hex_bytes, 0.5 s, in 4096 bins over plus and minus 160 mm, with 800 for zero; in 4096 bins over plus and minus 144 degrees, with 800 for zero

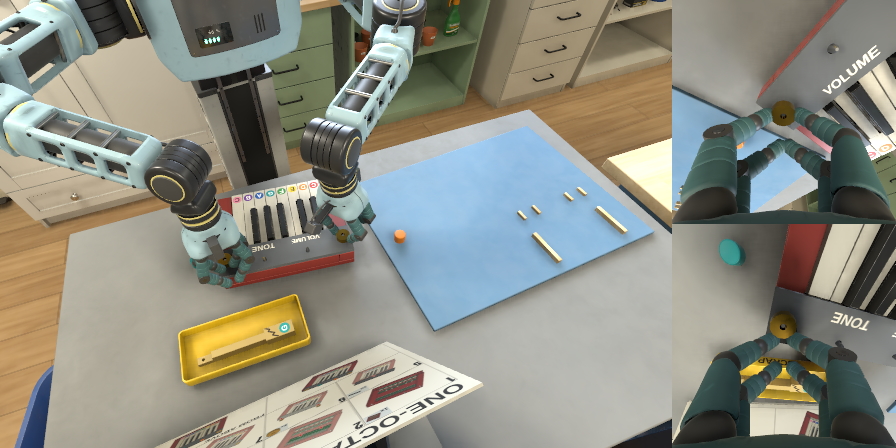R -212 563 342, 6 99 -10, 88 0 47, 6, tips 18 -12 131, 19 10 130, -19 10 130, -19 -10 131. L -3 563 436, 9 99 13, -82 0 57, 17, tips 20 16 131, 19 -17 131, -19 -4 127, -19 6 127. Base. Camera 630, -4 79 62, 100 5 0

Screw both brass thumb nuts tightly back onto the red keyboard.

7FB7F77F37FD800805DC78008008008008147FF8008008008008008008228177FA7FF801804FAB80080080080D8068008008008008008008007FE803801
